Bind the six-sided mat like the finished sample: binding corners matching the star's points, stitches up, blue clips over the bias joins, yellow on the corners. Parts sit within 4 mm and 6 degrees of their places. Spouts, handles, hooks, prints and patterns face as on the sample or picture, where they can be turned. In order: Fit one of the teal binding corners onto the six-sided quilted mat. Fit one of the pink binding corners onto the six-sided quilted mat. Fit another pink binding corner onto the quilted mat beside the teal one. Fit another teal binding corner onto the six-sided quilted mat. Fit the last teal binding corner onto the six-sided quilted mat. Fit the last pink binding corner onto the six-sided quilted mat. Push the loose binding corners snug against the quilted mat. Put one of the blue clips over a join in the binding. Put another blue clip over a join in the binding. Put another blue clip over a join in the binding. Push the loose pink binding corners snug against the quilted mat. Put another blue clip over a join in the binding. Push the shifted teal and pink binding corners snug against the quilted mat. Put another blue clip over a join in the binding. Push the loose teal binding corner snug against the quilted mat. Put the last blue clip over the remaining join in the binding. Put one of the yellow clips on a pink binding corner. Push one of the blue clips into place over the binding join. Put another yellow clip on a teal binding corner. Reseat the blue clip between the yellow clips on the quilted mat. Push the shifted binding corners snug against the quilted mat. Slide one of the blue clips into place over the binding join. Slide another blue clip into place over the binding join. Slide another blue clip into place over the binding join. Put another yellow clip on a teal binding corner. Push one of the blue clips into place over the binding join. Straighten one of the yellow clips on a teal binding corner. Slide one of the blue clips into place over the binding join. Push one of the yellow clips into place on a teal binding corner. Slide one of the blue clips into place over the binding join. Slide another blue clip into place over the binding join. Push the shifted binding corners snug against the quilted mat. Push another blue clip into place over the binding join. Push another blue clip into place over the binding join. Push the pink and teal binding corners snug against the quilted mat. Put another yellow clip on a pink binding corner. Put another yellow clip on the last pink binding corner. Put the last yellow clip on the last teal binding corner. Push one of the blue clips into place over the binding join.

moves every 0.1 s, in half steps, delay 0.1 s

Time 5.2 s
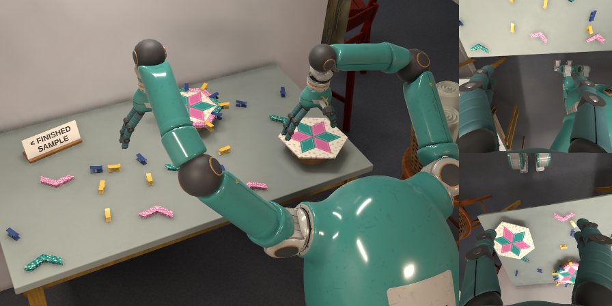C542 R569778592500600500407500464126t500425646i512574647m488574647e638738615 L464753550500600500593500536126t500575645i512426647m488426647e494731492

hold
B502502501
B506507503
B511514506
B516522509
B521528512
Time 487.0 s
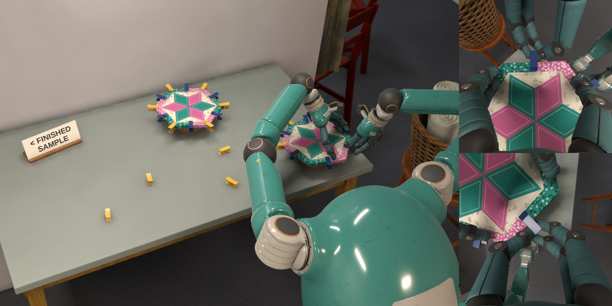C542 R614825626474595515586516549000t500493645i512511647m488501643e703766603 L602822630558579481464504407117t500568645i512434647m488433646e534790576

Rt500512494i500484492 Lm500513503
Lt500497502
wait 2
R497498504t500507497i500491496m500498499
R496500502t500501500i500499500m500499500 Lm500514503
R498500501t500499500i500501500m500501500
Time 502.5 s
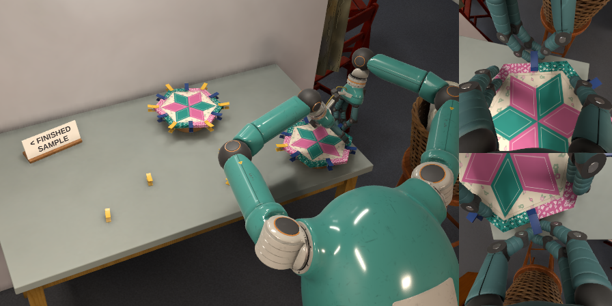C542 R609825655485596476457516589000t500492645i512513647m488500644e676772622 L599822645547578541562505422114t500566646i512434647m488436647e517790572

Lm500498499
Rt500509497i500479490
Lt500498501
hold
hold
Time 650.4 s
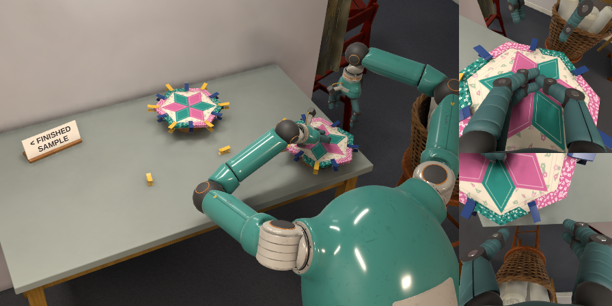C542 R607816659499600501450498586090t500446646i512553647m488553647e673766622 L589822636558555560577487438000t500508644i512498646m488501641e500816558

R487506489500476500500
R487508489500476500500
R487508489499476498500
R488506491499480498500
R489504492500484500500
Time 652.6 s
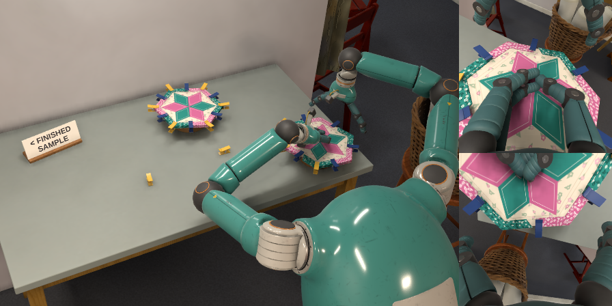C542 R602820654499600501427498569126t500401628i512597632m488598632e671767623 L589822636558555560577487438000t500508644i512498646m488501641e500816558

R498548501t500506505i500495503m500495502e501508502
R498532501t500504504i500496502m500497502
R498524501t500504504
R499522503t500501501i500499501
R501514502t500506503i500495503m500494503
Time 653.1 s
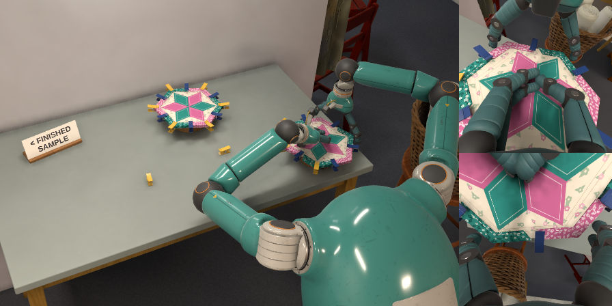C542 R602829654499600501427499569126t500407634i512590636m488590636e671769623 L589822636558555560577487438000t500508644i512498646m488501641e500816558

R501506502t500502501i500499501m500499500
hold
hold
R499496503t500506504i500493505m500493505
R499490503t500510507i500488508m500490507
R501492502t500510507m500490507
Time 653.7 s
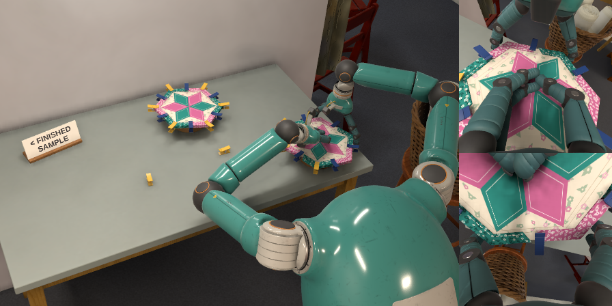C542 R602828654499600501427499569126t500414638i512585640m488584640e671769623 L589822636558555560577487438000t500508644i512498646m488501641e500816558

Rt500508506i500495504m500497503
R500500500t500497498i500501499m500496502
R500502500t500501500i500497501m500499500
R502502499t500504501i500493503m500497501
R502502499t500509504i500491504m500495502
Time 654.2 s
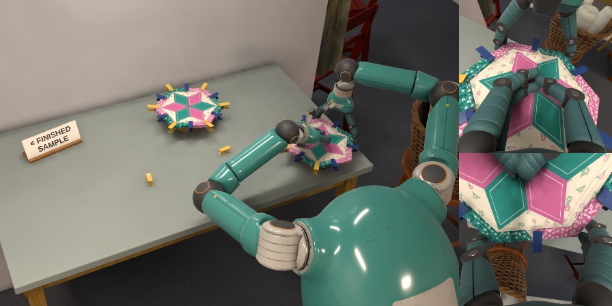C542 R602827654499600501427499569126t500417641i512581643m488578644e672769623 L589822636558555560577487438000t500508644i512498646m488501641e500816558

Rt500509504i500491504m500495502
R500502500t500508504i500491504m500495502
Rt500510505i500489505m500494503
Ri500490504
Rt500500501i500499501m500504499
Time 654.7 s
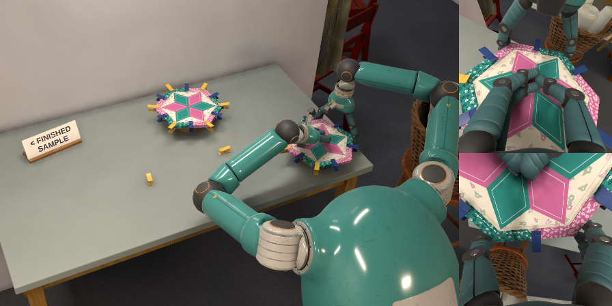C542 R603827653499600501427499569126t500422644i512575646m488571647e672769623 L589822636558555560577487438000t500508644i512498646m488501641e500816558

hold
Ri500503499
Ri500502499
Rt500502501
Rt500503501
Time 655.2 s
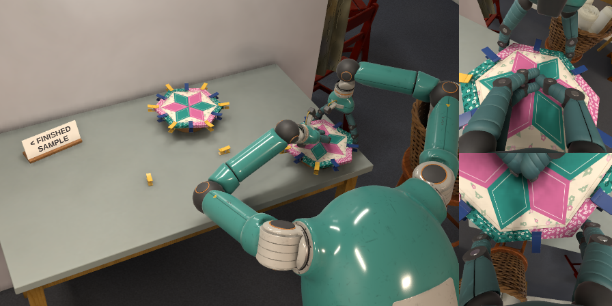C542 R603827653500600501427499569126t500420643i512577645m488576645e672769623 L589822636558555560577487438000t500508644i512498646m488501641e500816558

hold
Rt500504501
Ri500499500
Rt500499499i500504498m500505497
Rt500494496i500507495m500508495
Rt500493495
Rt500494496i500505497
hold
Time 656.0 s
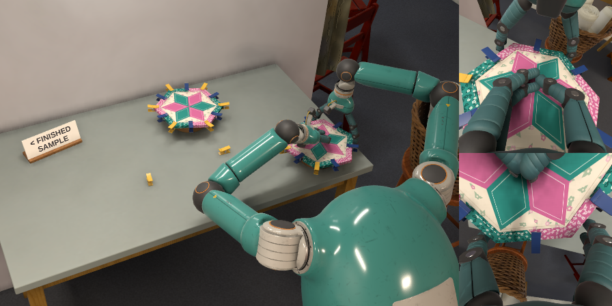C542 R602827653499600501427499569126t500416639i512583641m488583641e672769623 L589822636558555560577487438000t500508644i512498646m488501641e500816558

Rt500499500
hold
hold
R501498502
R501488502
R500474500
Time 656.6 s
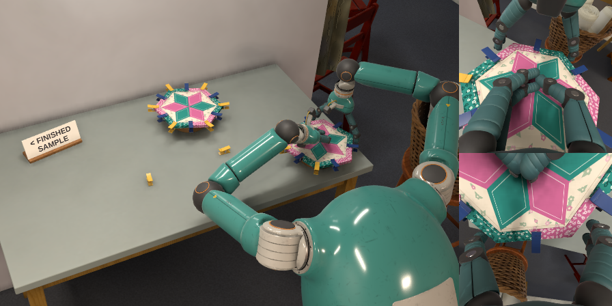C542 R603826653499600501427499569126t500414639i512585640m488584640e672769623 L589822636558555560577487438000t500508644i512498646m488501641e500816558

R502460499500504500500
R507454496500510500500
R512466489500522500500
R517486482500532500500
R522498477498538501500
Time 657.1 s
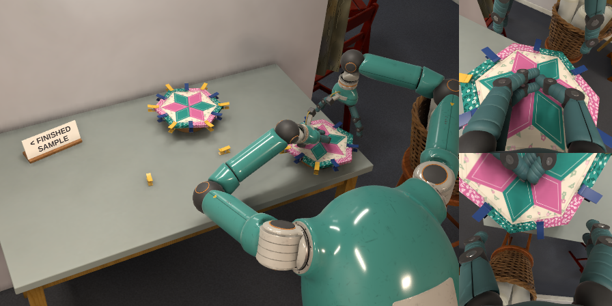C542 R604818651499600502436498577126t500414639i512585640m488584640e674766622 L589822636558555560577487438000t500508644i512498646m488501641e500816558

R521502475498538501500
R518502474500538500500
R515502474500536500500e523492488
R514502472500538500500e520488487
R512502471498538501500
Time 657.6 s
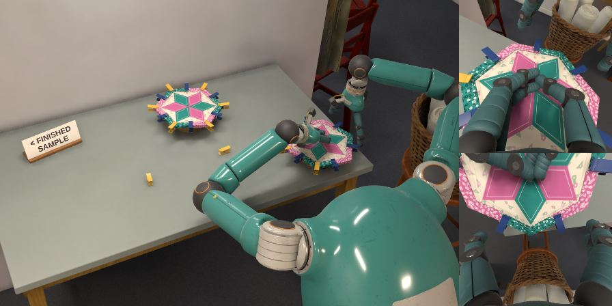C542 R610817643499600502470498595126t500414639i512585640m488584640e681764618 L589822636558555560577487438000t500508644i512498646m488501641e500816558

R509500470498538501500
R508500468500538500500
R503502469500538500500
R502502470498538501500
R501502472498536501500
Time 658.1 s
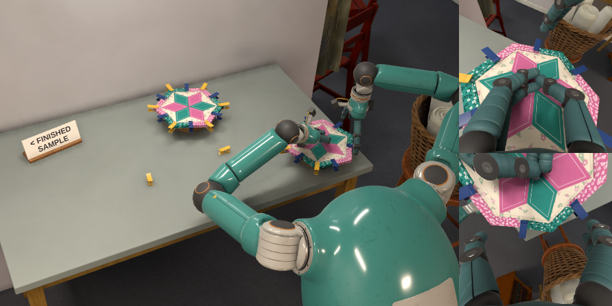C542 R611817634499600502505498600126t500414639i512585640m488584640e685763616 L589822636558555560577487438000t500508644i512498646m488501641e500816558

R499502473500530500500
R499510482499518498500
R499514494499508498500
R500512500
hold
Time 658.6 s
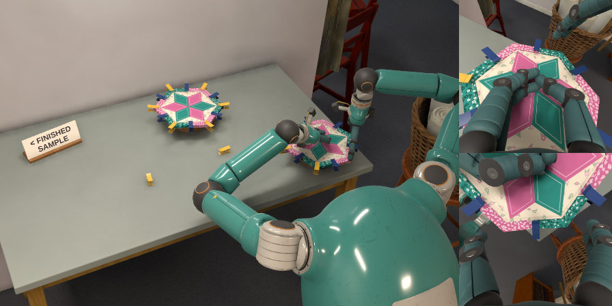C542 R611819630500600502520498598126t500414639i512585640m488584640e685763616 L589822636558555560577487438000t500508644i512498646m488501641e500816558

hold
R500502504
R498510505
R499518507
R500524504
R501524502
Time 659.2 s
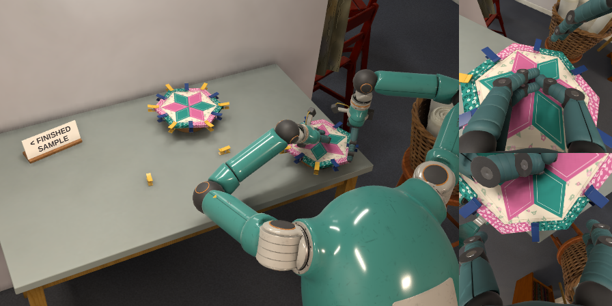C542 R611822631500600502520498598126t500414639i512585640m488584640e685764616 L589822636558555560577487438000t500508644i512498646m488501641e500816558

R501524502
R499522503
R499514503
hold
hold
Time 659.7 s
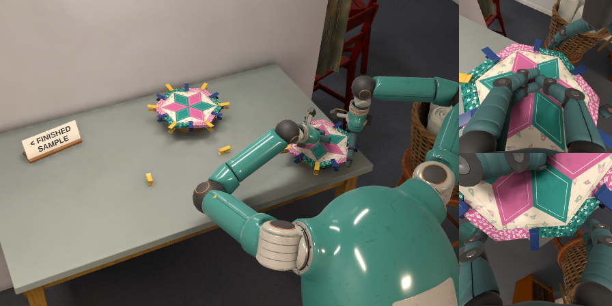C542 R611827631500600502520498598126t500414639i512585640m488584640e685766617 L589822636558555560577487438000t500508644i512498646m488501641e500816558

Rt500504503i500495503m500496503
R498502501t500511507i500494504m500490507
Rm500490506
Rt500502501i500494503m500493504
Rt500499499i500497501m500496501
Rt500502500i500495502m500496501
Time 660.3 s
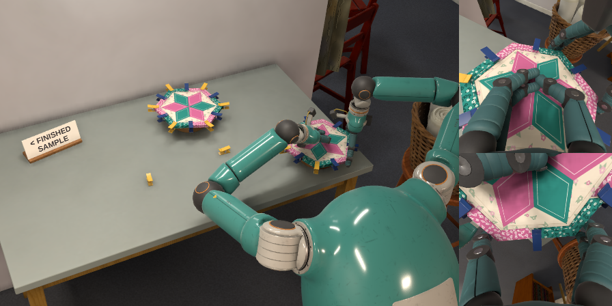C542 R611827630500600502520498598126t500420643i512579644m488575646e685766617 L589822636558555560577487438000t500508644i512498646m488501641e500816558

Rt500508503i500494502m500493502
Rt500511504i500493503m500492503
Ri500493503
Rt500509504i500490504m500494502
Rt500508503i500488505m500494500
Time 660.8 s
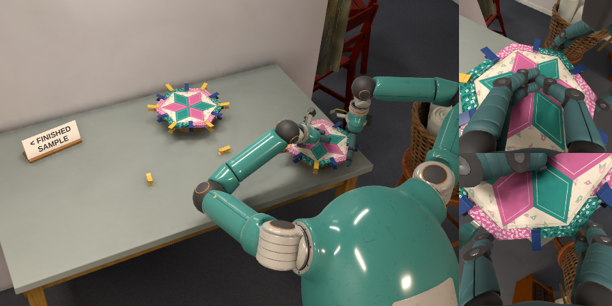C542 R611827630500600502520498598126t500426645i512577644m488566649e685766617 L589822636558555560577487438000t500508644i512498646m488501641e500816558

Rt500498500i500496502m500508497
Ri500496503m500510497
Rm500511497
R497504504498500501500t500499500i500494503m500504499
hold
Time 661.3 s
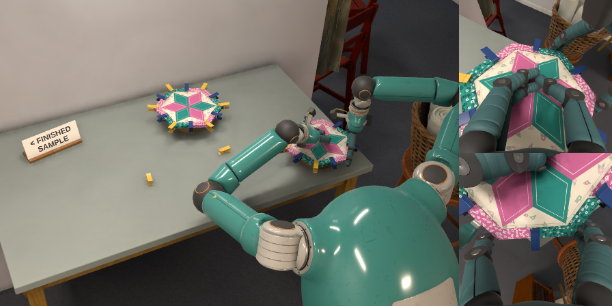C542 R611827631500600502520498598126t500424645i512577646m488574646e685766617 L589822636558555560577487438000t500508644i512498646m488501641e500816558

R497502504500500500500i500493503
R497502504
Rt500502501i500493502
Rt500503501i500493502
Rt500504502i500493502
hold
Rt500504502i500493503
Rt500505502
hold
Rt500505502i500492503
Rt500500499i500497500m500505497
Rt500494496i500502497m500509495
Rt500493495i500504496
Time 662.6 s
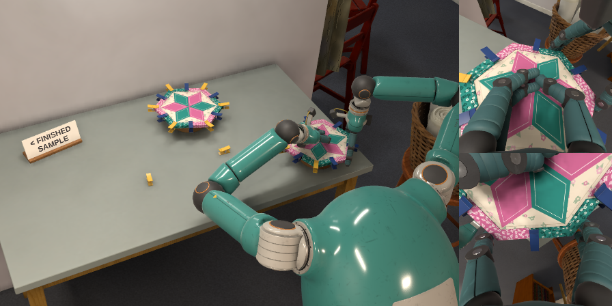C542 R611827631500600502520498598126t500423644i512576646m488576646e685766617 L589822636558555560577487438000t500508644i512498646m488501641e500816558

Rt500493495i500505496
Rt500496498i500505497
Ri500504498
hold
Rt500501500i500502500
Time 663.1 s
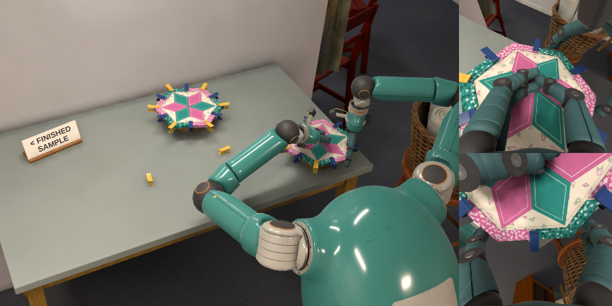C542 R611827631500600502520498598126t500416640i512583641m488583642e685766617 L589822636558555560577487438000t500508644i512498646m488501641e500816558

Rt500501500
hold
R499498503
R499484503
R499468503
R501462502e502484495
R501464502e502484495
